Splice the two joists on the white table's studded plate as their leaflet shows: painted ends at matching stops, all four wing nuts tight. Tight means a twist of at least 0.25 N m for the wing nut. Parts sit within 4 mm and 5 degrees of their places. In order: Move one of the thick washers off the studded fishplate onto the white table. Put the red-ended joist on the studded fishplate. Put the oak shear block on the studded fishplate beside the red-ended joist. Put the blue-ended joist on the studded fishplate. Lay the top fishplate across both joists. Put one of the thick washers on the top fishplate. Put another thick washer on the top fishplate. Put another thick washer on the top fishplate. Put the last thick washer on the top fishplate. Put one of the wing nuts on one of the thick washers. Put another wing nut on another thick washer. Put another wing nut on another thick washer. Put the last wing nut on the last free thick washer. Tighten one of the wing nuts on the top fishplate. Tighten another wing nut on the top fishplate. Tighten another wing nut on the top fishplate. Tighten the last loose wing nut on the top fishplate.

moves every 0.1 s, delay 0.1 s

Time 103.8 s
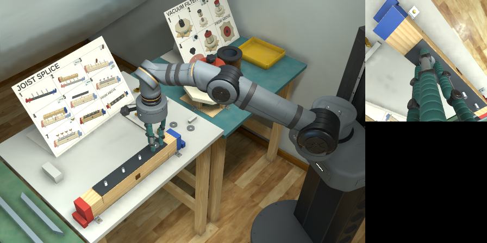C543 R471753490501600499574499433029e526672471

hold
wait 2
R500501500500500500515
hold
hold
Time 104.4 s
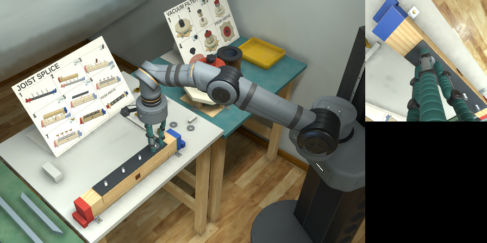C543 R471753490501600499574499433032e525672471

hold
hold
hold
R500495500
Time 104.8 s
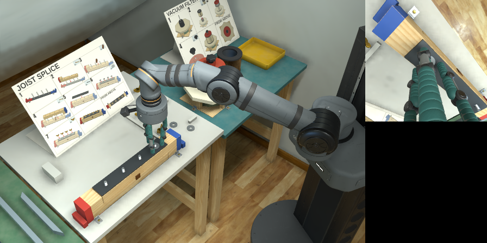C543 R471753490500600499574499433043e525672471

R500484500
R502480508
R507488521
R511497535
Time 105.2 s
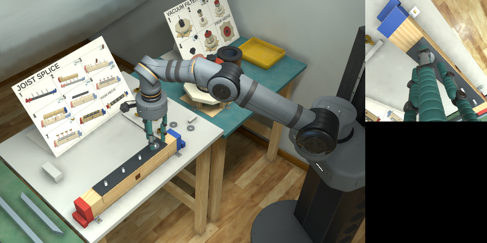C543 R472747493500600500574500433044e526668473

R513503543
R514506546
R514509545501500500500e504508525
R514512543
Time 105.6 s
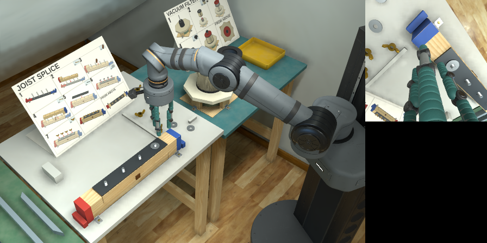C543 R477749512500600499574499433044e528669484

R513516540
R512522538
R511527535
R509528530
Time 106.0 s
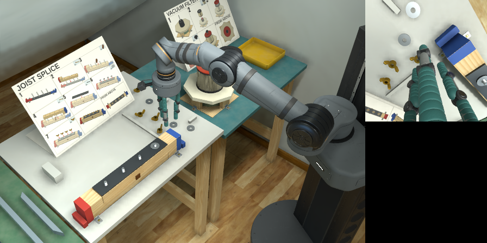C543 R483757529501600500574499433044e529675495

R507525525
R505518517
hold
R501500501
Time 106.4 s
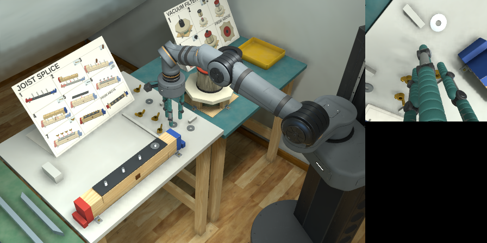C543 R486767538501600499574499433044e529680501

R500499500
hold
R500506500
R501514499
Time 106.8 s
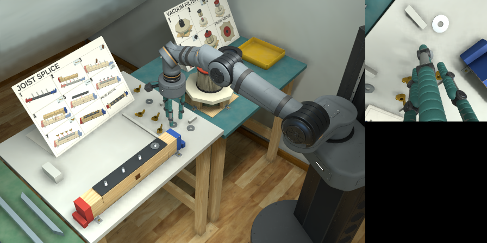C543 R486767538500600500574500433044e529680501

R501518499
R500515499
R500509500
hold
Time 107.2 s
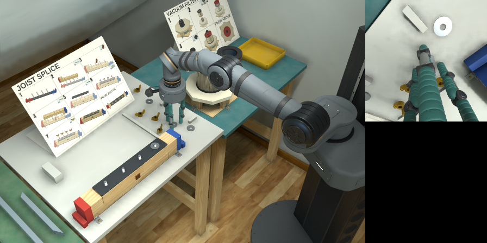C543 R486773538500600500574500433044e529683501

hold
R500502499500500500475
hold
R500501499
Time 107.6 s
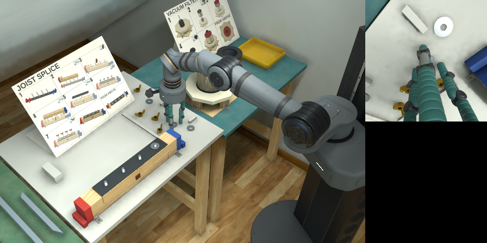C543 R486773538500600500574500433042e529683501

hold
hold
R500501501
hold
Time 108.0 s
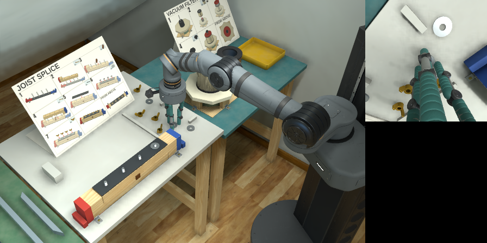C543 R486773538500600500574500433029e529683501

hold
hold
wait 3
R498495498
R495485493500498500500
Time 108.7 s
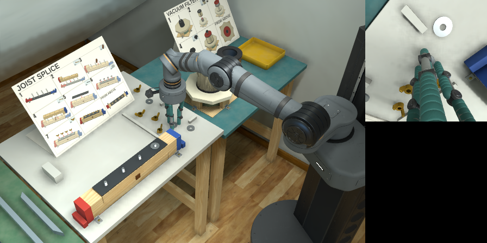C543 R486772538500600500574500433029e529683500

R490476482500495501500
R483473469500492501500
R478472462500489501500e496486474
R476472460500488502500
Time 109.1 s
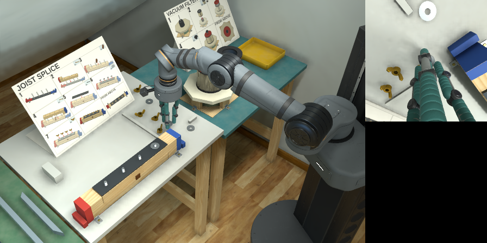C543 R479761526498600500582502442029e528676492

R476473460499489502500
R476475459499489502500
R476482459500488502500
R474488455500487503500
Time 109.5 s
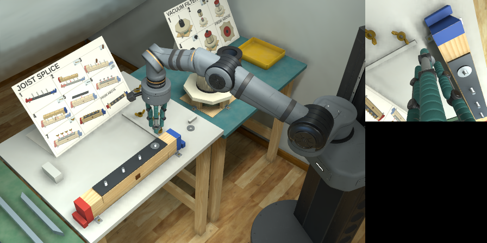C543 R468751508495600499591504458029e524670482

R473492454500487503500
R472494454500487503500
R472494455500487503500
R473494454501487503500
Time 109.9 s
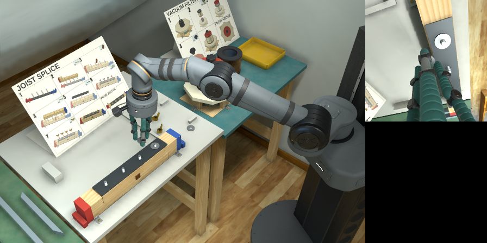C543 R457748488492600499597508477029e519670471

R473494453501487503500e488507477
R472494453501487504500
R472494455500487504500
R472494455500487503500
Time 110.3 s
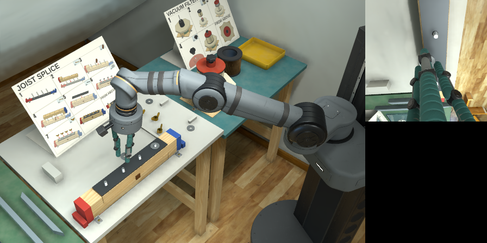C543 R445745467488599498599512497029e513673462

R474495458501488503500
R478496464501489503500
R484497475499493503500e488514498
R492498490499497502500
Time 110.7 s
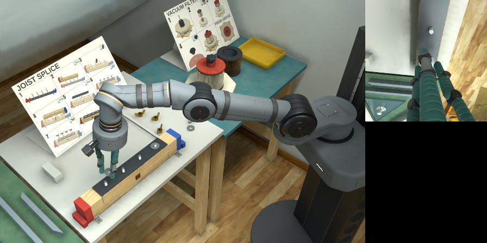C543 R436743451485599498598515513029e505678458

hold
hold
hold
R497509497
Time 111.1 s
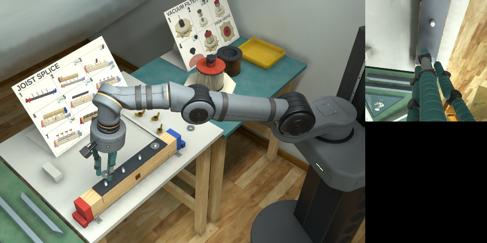C543 R435743451484599497598516513029e505678458

R495516494500500499500
R496516495
R498512499e499502501
R499508499e501497500
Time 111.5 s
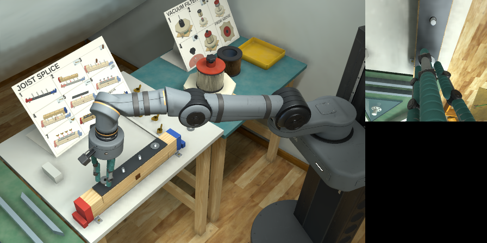C543 R434749449485599498598515513029e503682460

R499505499
hold
hold
hold
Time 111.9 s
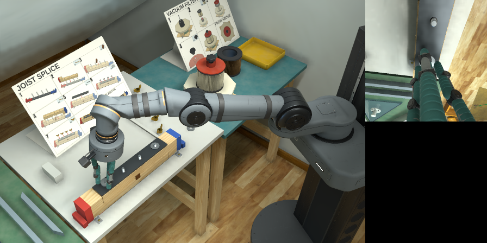C543 R434751449485599498598515513029e503682459

R500504500
R500508500
R500506500
hold
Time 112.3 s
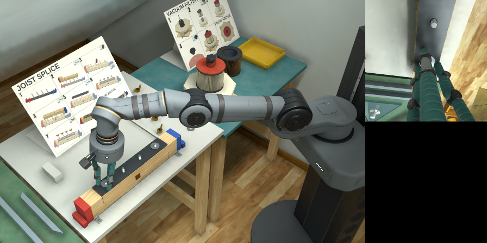C543 R434753449485599498598515513029e503682459

R500502500
hold
hold
R500502500500500500515
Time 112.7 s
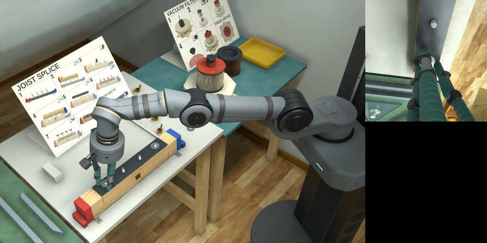C543 R434753449485599498598515513029e504682459

hold
hold
hold
hold
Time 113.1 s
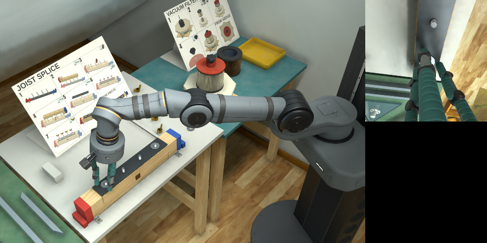C543 R434753449484599498598516513043e504682458

hold
R501500500
R503489501
R506479504
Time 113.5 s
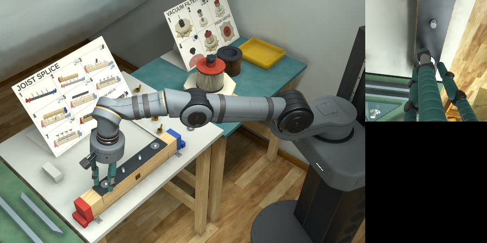C543 R434751449485599498598515513044e504680458

R514481516500501499500
R521491525500502498500
R525497532500502498500
R530499537500502498500
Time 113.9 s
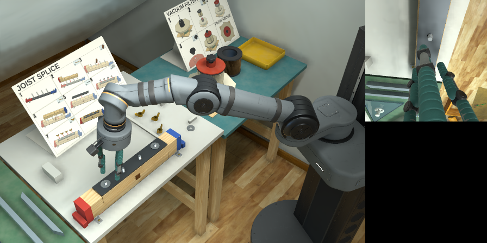C543 R442746459486599497598514511044e511668460

R535500543501503497500
R536500544501503497500
R535501543501503497500
R535501543501503496500
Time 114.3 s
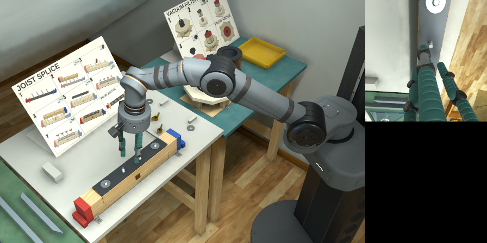C543 R457746477488599498599512507044e522658466

R535501543501503496500e517490518
R535501543500502496500e516492520
R535502543500502496500e515493521
R534505544501503497500
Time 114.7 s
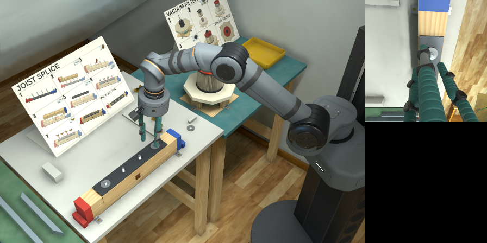C543 R473746496493600498600507504044e530653475

R534508543501503497500
R535509542501503497500
R533512541501503497500
R531516538501502497500
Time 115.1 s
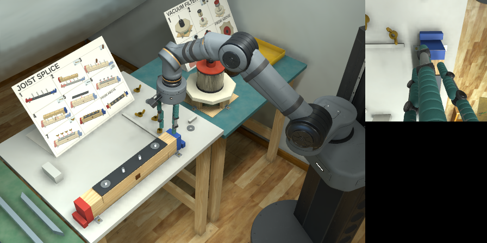C543 R488750514496600499600504500044e535652485

R529521535500502497500
R527527533500502497500
R524529530501502498500
R521527526
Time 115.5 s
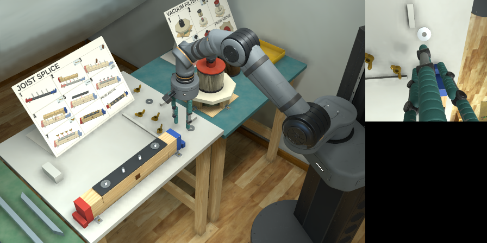C543 R499762529499600499600501497044e537656495

R515519518501501499500
R507509508
hold
hold
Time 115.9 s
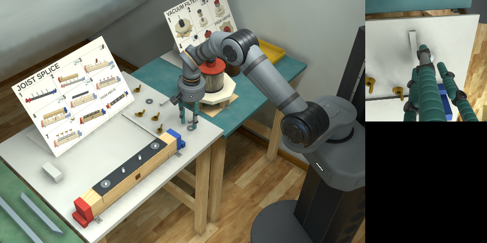C543 R503767534500600500600500496044e538659499

hold
R500508499
R500516498499500500500
R500516498
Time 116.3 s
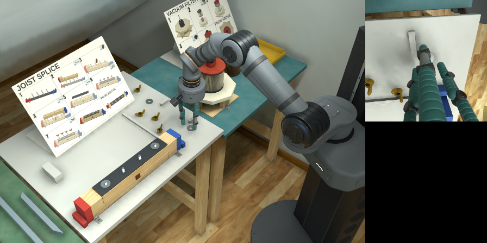C543 R503770533500600499600500496044e537661500

R499511500500500500500
R500506500
hold
hold
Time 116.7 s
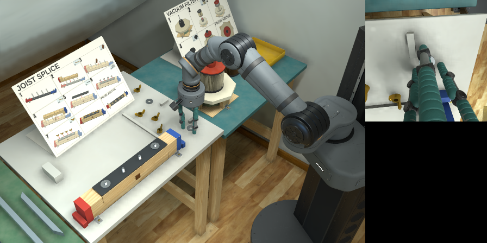C543 R503773533500600499600500496044e536663500

R500501500500500500475
hold
R500500500
hold
hold
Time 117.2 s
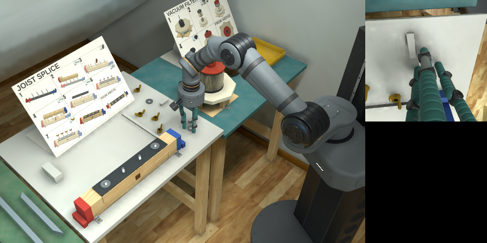C543 R503773533500600499600500496030e536663500

hold
hold
hold
hold
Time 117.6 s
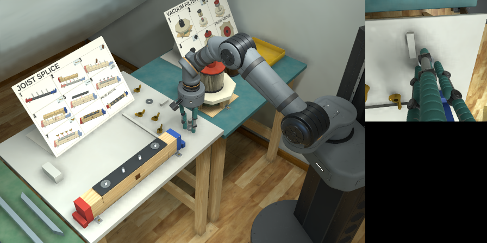C543 R503773533500600499600500496029e536663500

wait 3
R500493499
R499481498
R494471492
R486468482
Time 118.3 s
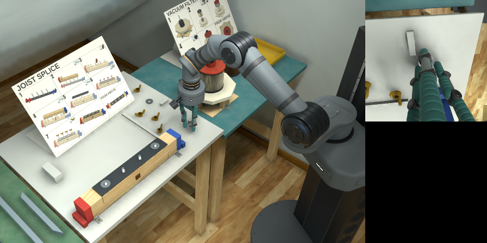C543 R503767532500600500600500496029e537658498

R479468473
R476469469
R475474467e493493477
R473481466e491499478
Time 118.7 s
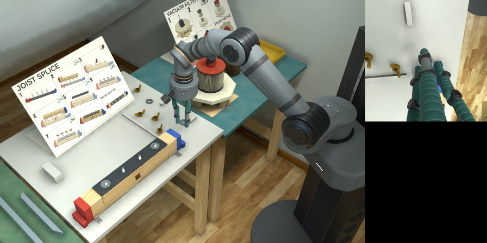C543 R494753521500600500600500496029e535652488

R470486463
R469490461
R468491459
R467492459500500501500
